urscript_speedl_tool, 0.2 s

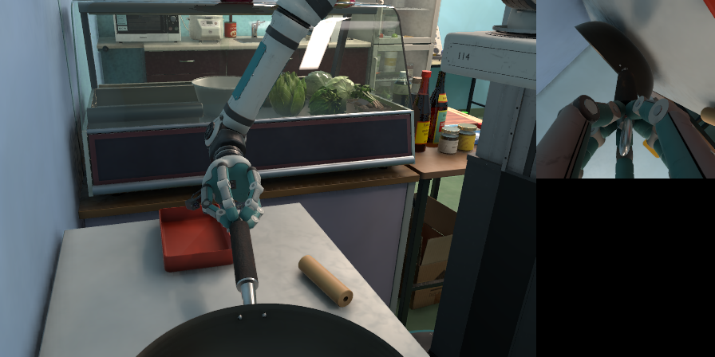R -45 357 680, 15 26 -95, 99 -8 14, 15, tips 0 -14 146, 12 -4 147, 9 13 147, -11 13 147, -14 -6 147. Base. Camera 480, 1 38 92, 100 -2 0

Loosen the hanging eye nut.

speedl(in_tool([-0.002, 0.000, -0.001, -0.02, 0.04, -1.97]), a=5)
rq_move(255)
set_thumb([0.000, 0.008, -0.007])
set_index([-0.008, 0.005, -0.005])
set_middle([-0.002, -0.005, -0.005])
set_ring([0.003, 0.000, -0.005])
set_little([0.004, 0.009, -0.005])
set_base([0.000, 0.000, 0.00])
